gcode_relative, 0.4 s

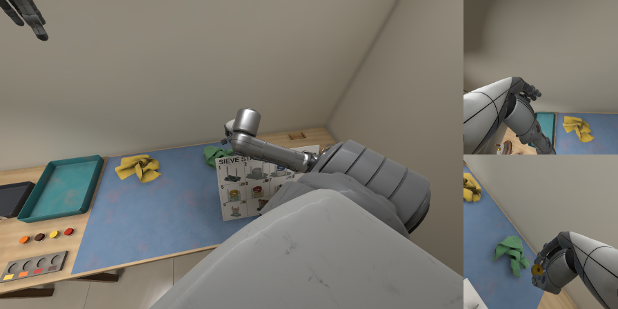R 473 -414 219, -5 -13 -99, 95 -30 -1, 19, tips 16 32 134, 26 68 136, 6 67 135, -12 62 132. L 691 -61 670, 0 0 -100, -100 0 0, 104, tips 9 10 133, 25 -112 135, 6 -113 135, -11 -113 131. Base. Head -43 52. Camera 110 -55 782, 45 -43 -79, -69 -73 0

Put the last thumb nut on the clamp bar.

T1 G91 G1 X-57.4 Y-74.9 Z10.0 A-0.4 B0.2 C-10.1 S4.4
